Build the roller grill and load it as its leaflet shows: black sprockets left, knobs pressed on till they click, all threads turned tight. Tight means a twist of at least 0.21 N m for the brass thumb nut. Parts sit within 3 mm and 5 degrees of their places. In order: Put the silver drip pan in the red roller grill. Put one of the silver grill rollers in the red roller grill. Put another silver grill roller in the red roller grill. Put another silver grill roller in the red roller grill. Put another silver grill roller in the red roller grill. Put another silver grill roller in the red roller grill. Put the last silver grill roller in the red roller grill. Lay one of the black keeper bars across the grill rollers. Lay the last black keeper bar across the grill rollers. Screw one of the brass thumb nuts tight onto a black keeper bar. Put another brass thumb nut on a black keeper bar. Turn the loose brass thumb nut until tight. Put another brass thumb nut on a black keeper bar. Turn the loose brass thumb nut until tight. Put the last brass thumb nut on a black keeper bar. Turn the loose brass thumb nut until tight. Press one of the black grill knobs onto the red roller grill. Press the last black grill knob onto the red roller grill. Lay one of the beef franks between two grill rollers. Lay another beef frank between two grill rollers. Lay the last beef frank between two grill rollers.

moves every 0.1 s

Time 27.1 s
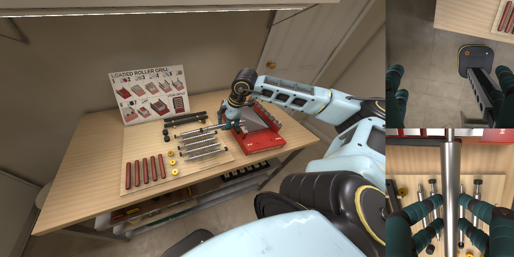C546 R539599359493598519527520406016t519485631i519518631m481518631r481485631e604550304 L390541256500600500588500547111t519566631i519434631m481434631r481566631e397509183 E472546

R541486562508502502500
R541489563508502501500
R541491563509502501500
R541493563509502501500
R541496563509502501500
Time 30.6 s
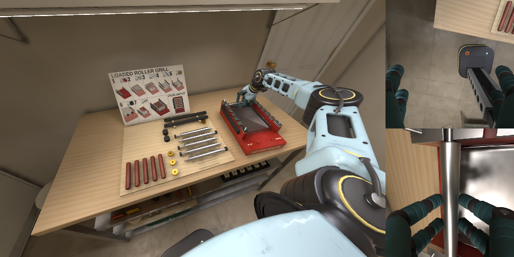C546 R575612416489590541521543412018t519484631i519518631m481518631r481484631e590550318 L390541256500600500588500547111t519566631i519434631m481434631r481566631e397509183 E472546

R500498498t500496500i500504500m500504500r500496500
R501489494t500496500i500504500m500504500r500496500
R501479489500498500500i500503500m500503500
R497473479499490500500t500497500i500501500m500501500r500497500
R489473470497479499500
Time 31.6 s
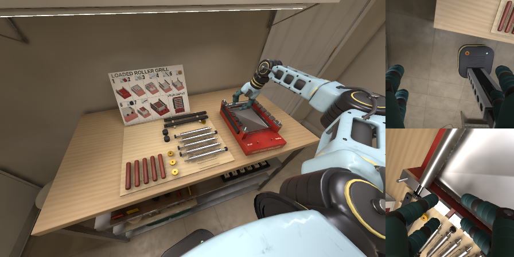C546 R562602394474595518578532446028t519478631i519522631m481522631r481478631e598549311 L390541256500600500588500547111t519566631i519434631m481434631r481566631e397509183 E472546

R458502447496437491500e495495504
R457503447498437490500
R457505447499438490500
R457506446501438490500
R457508446502438491500
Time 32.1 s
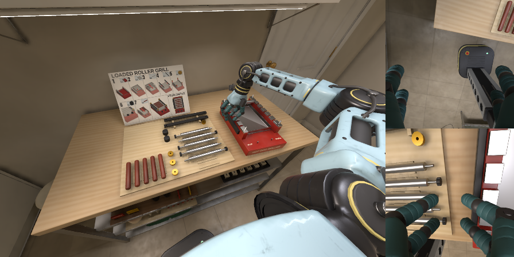C546 R544604372484599495594517531028t519478631i519522631m481522631r481478631e597548312 L390541256500600500588500547111t519566631i519434631m481434631r481566631e397509183 E472546

R457508446504437492500
R458510447506437493500
R459511448507438495500e490496508
R460513449508438496500e489496509
R463515452508440498500e488495509
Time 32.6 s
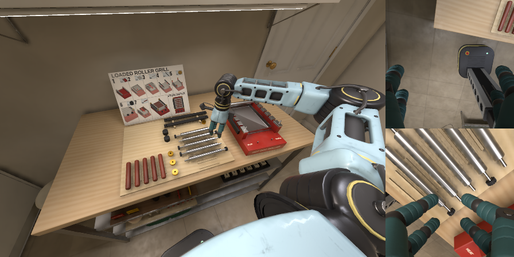C546 R527608350500600498532502595028t519478631i519522631m481522631r481478631e594546315 L390541256500600500588500547111t519566631i519434631m481434631r481566631e397509183 E472546

R466517456508443500500
R475518466506455501500
R483517476504468501500
R491512487502483501500
hold
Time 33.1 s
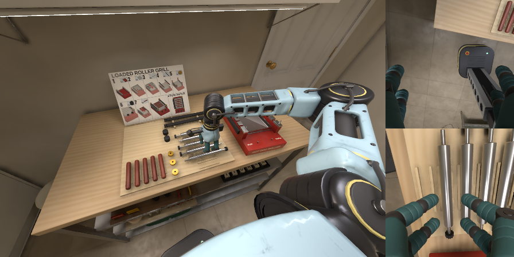C546 R516615337499600507471493595028t519478631i519522631m481522631r481478631e591547318 L390541256500600500588500547111t519566631i519434631m481434631r481566631e398509183 E472546

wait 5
R501500500
hold
hold
R501500499
hold
hold
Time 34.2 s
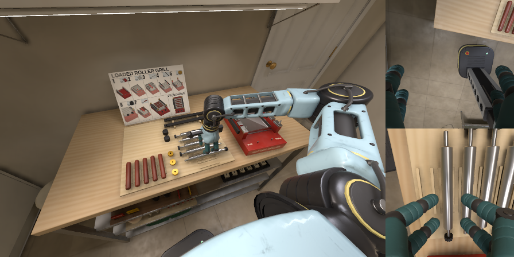C546 R516616337498600507470493595028t519478631i519522631m481522631r481478631e591547317 L390541256500600500588500547111t519566631i519434631m481434631r481566631e397509183 E472546

R501512498500499500500
R501524498
R501532498
R500531499
R500528499
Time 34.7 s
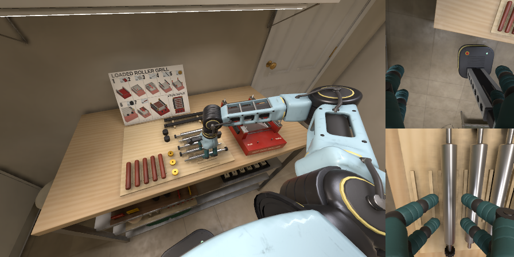C546 R516626337499600507469493595028t519478631i519522631m481522631r481478631e589549319 L390541256500600500588500547111t519566631i519434631m481434631r481566631e397509183 E472546

R501524499
R501515499
R501507499
hold
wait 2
Rt500504500i500495500m500495500r500504500
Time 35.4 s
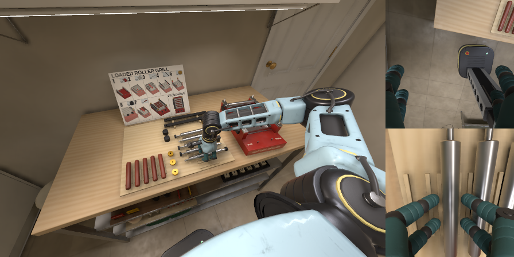C546 R516631337498600507469493595027t519479631i519522631m481522631r481479631e588551320 L390541256500600500588500547111t519566631i519434631m481434631r481566631e397509183 E472546

hold
Rt500504500m500495500r500504500
Rt500504500i500495500m500495500r500505500
Rt500502500i500500501m500499500
Rt500501499i500498499m500498499r500502499
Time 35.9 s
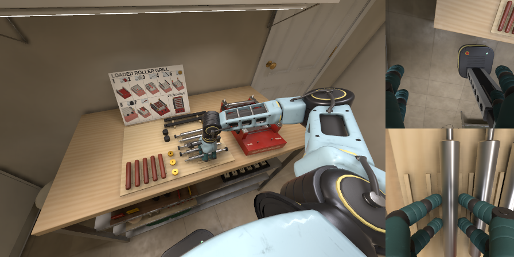C546 R516632336498600507469493595020t519483631i519518632m481518632r481483631e588551320 L390541256500600500588500547111t519566631i519434631m481434631r481566631e397509183 E472546

Rt500504498i500492497m500491497r500507497
Rt500508497i500485494m500485494r500513495
Rt500510496i500483493m500482493r500517493
Ri500485494m500484494
R501494499
